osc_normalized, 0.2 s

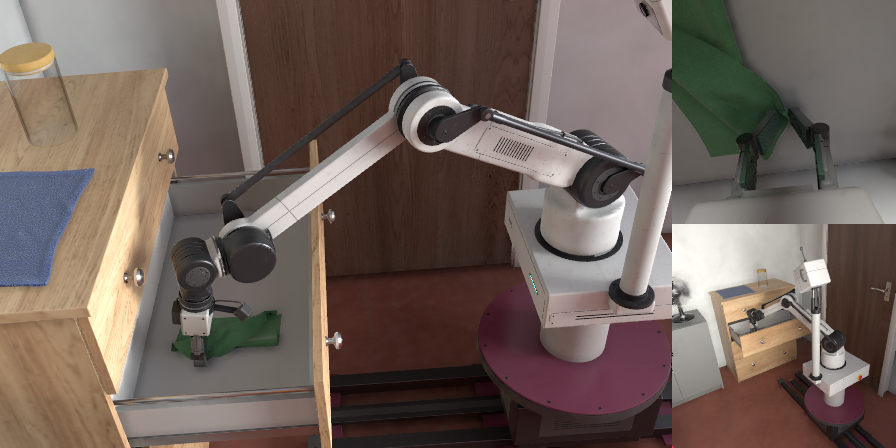R 869 259 575, 12 0 -99, 3 100 0, 15. Base. Camera 563 1303 1687, 1 -79 -61, -100 4 -7

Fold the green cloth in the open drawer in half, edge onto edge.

[-0.001, -0.020, -0.002, 0.004, 0.002, -0.002, 0.82, 0.000, 0.000, 0.000]
